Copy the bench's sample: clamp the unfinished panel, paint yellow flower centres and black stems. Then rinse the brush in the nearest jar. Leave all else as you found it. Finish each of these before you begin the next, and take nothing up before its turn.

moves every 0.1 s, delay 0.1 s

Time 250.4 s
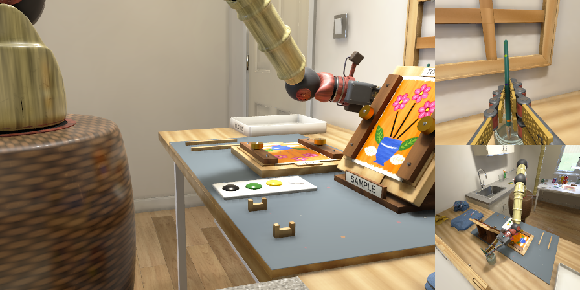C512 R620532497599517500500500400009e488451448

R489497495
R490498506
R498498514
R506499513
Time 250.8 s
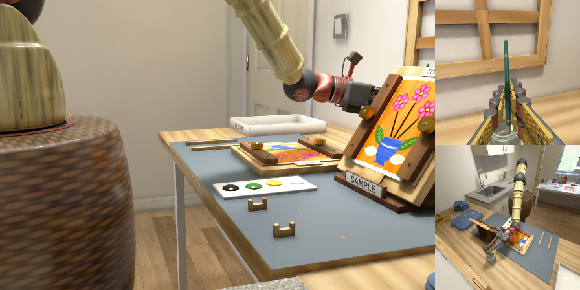C512 R617532495599517500500500400009e486450446

R510499502
R509498490
R501497483
R493497485
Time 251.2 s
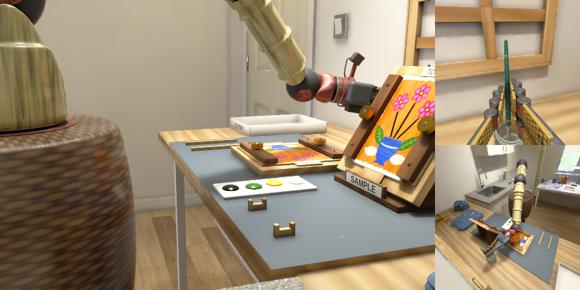C512 R620533498599517500500500400009e488451448

R488497495
R490498507
R498499514
R506499513
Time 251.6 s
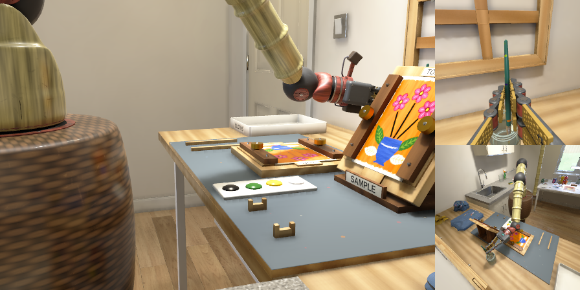C512 R617532495599517500500500400009e486450447

R510499501
R509498489
R502497483
R493497485
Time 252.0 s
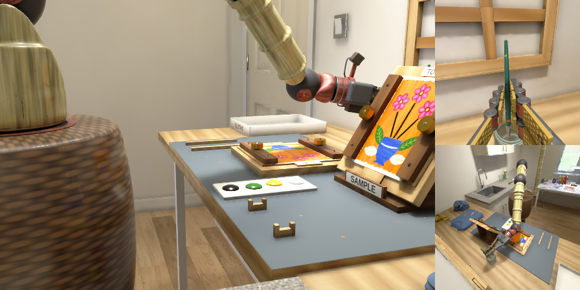C512 R620533498599517500500500400009e488451448

R488498496
R490498507
R498498514
R506499512
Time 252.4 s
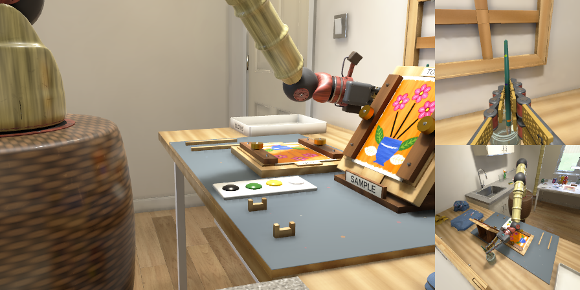C512 R617532494599517501501500400009e486449447

R510499502
R509498490
R501497483
R493497485
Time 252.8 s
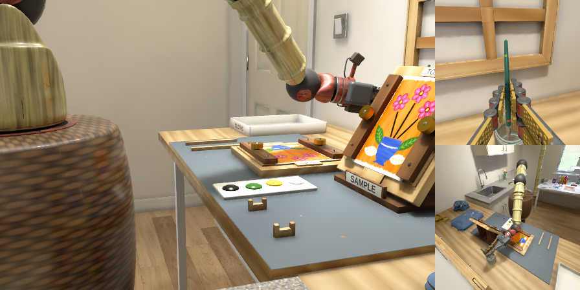C512 R620533497599517500500500400009e488451448

R488498495
R490497506
R498497508
R505497503
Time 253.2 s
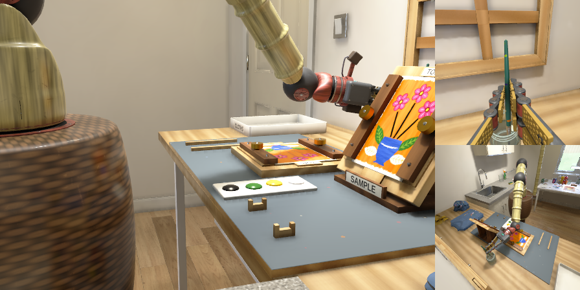C512 R617532495599517500500500400009e486449447

R506496499
hold
hold
hold
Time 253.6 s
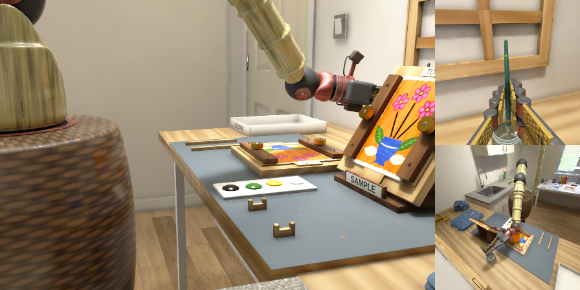C512 R619532496599517500500500400009e487449447

hold
hold
R500499498
R500499499
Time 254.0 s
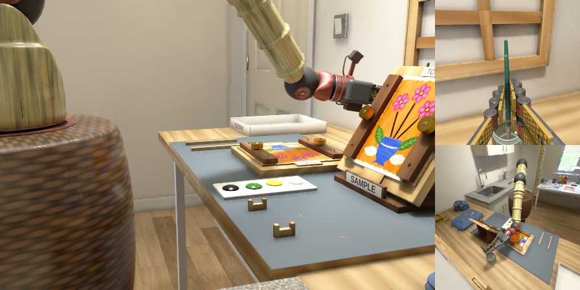C512 R618532496599517500500500400009e487450447

R500499499
hold
hold
R499482498
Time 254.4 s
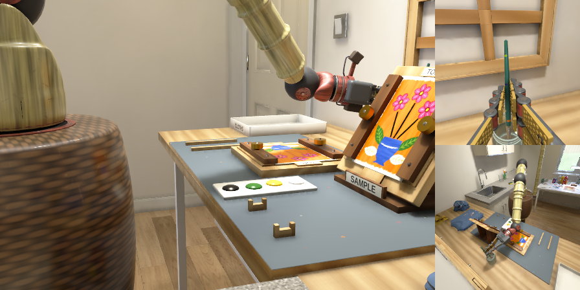C512 R619532496599517500500500400009e487450447

R499465498
R499450498
R494451498
R477463499502503504500e481473497
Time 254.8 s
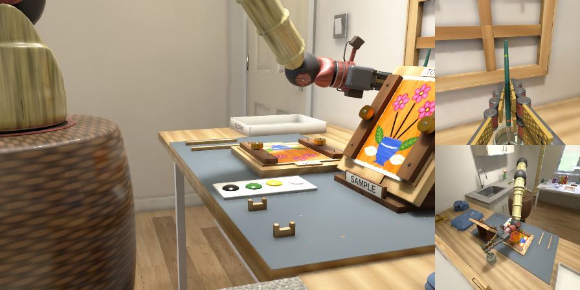C512 R618521496599517500500500400009e485442445

R456481501503506507500
R441496502503508508500
R437505501503509509500
R438509495503510509500
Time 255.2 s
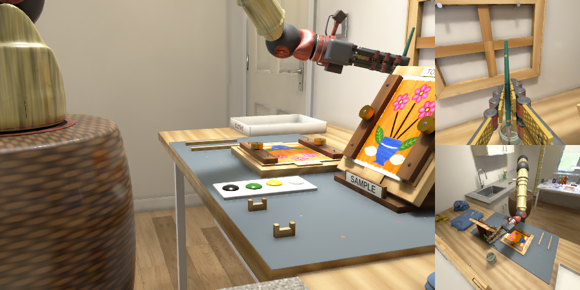C512 R603511497597524495494503400009e474429444

R439510487503510508500
R441510477503510508500
R443510471503511508500
R445510467502512507500
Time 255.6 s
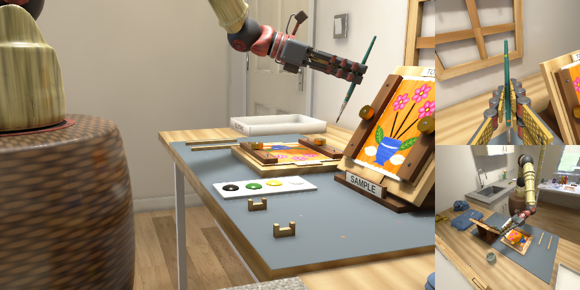C512 R578515493593535485481506402009e462420443

R446511465501512507500
R447511464501512507500
R446510463502512506500
R446510463501512505500e482491491
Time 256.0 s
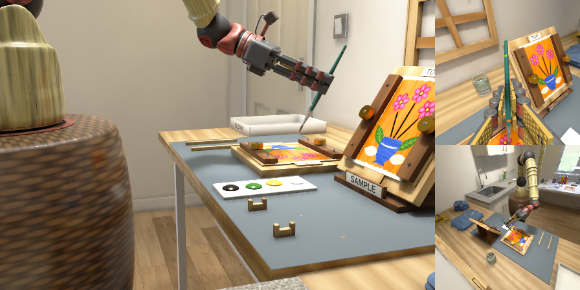C512 R556519479586544472467506406009e453413439

R447510462501512505500e483494490
R451510458500513505500e485495488
R455510453500513505500
R461510448500513505500
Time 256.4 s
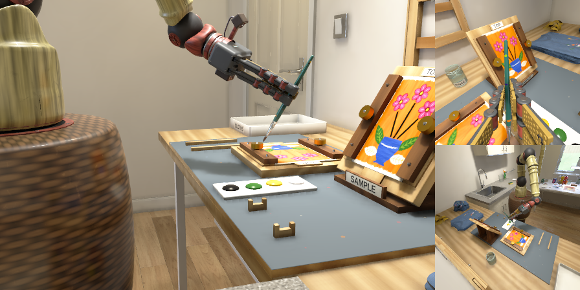C512 R535523464578549461452506412009e445409432

R467509444499513504500
R473508441499513503500
R477508442498513502500
R482511454499511502500
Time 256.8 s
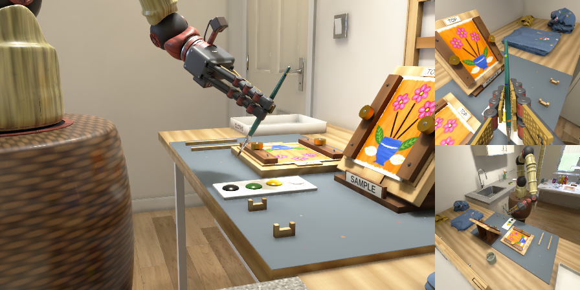C512 R521527443567553449438502421009e441406425

R488514468499508501500
R494510483
hold
hold
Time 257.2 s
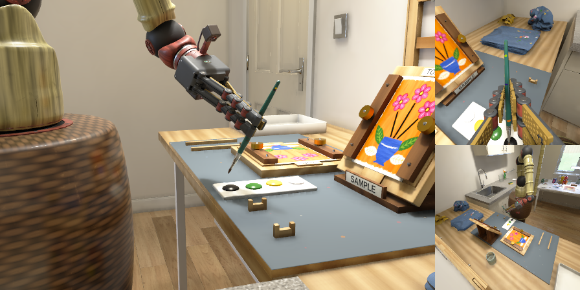C512 R516532429561553441430501429009e441407423

hold
hold
hold
R503506496499501500500
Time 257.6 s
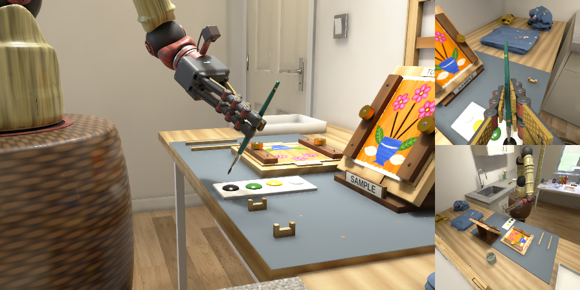C512 R516532429560553441430501429009e441406423

R505513493
R504514494
R501510497
R499504498
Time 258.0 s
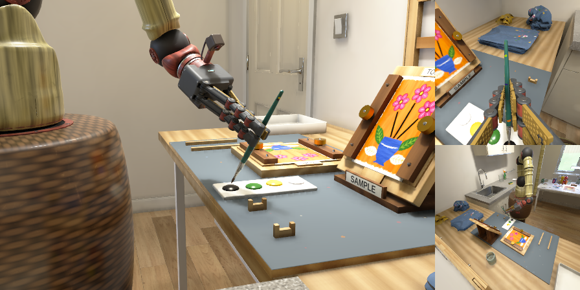C512 R517535427560552439429499430009e444409426

hold
hold
hold
R500492503504498506500
